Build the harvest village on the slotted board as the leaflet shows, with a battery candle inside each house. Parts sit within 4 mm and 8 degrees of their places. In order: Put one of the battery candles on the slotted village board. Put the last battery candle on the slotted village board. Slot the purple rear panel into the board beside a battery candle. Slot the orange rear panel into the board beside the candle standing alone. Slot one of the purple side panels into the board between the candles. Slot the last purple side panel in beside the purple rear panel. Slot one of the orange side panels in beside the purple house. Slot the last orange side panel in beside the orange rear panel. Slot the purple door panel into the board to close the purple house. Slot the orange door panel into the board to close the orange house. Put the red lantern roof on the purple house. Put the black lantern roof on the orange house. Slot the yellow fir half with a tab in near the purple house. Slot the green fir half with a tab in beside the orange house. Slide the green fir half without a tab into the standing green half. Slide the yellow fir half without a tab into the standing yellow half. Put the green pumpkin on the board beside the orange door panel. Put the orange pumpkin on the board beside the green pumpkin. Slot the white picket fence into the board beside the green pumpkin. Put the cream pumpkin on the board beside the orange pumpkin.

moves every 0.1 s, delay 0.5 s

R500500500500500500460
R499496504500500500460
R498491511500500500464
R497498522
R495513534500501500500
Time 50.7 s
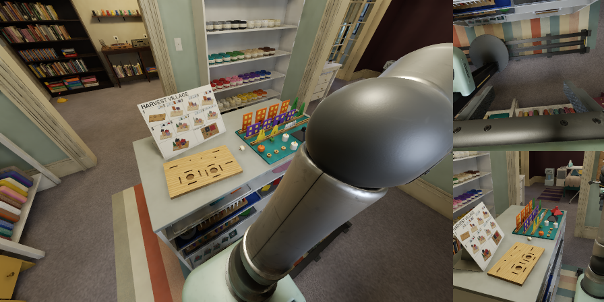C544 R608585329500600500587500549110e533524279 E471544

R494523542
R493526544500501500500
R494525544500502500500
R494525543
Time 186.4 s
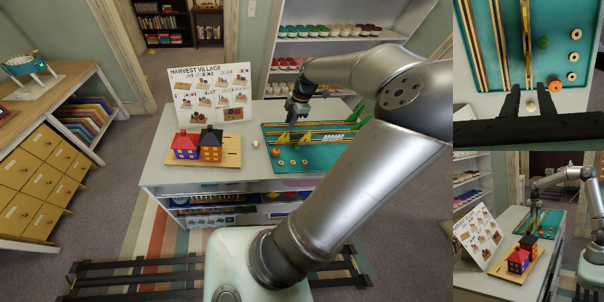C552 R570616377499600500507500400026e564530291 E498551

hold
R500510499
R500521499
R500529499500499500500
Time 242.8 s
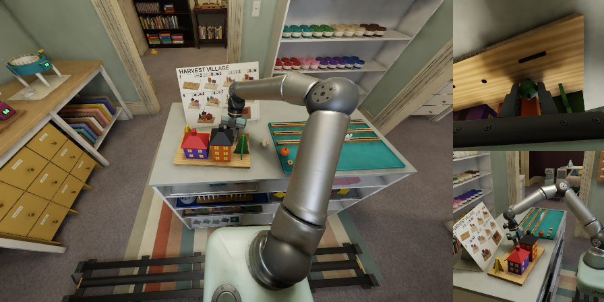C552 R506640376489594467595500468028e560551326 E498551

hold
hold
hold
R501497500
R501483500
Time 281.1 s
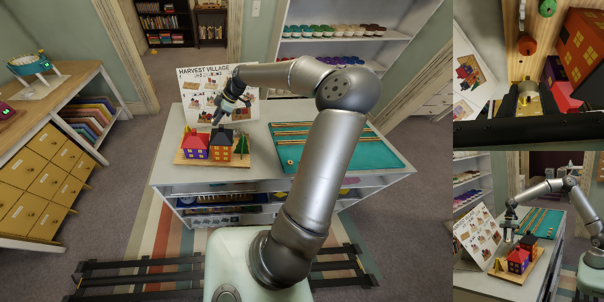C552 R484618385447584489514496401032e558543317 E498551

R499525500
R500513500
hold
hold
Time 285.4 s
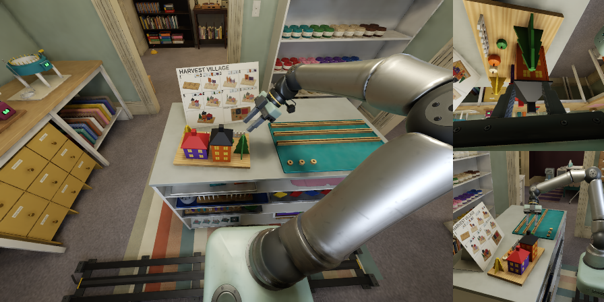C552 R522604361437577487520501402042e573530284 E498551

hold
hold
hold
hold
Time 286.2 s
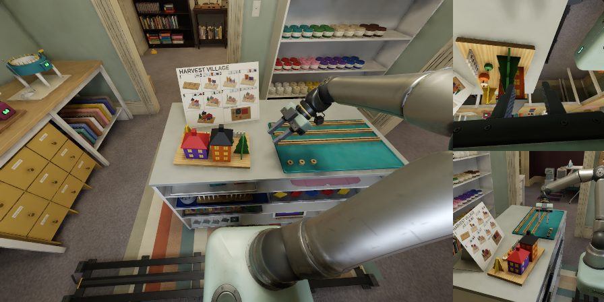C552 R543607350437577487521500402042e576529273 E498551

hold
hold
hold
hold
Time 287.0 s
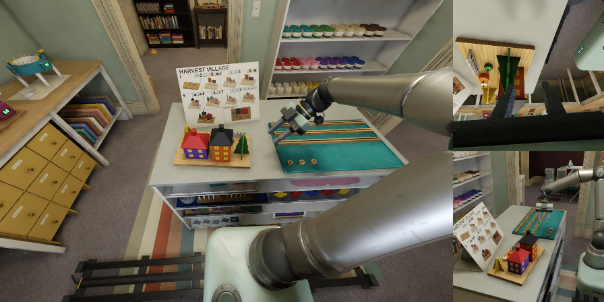C552 R543607350437577487521500402042e576529273 E498551

done
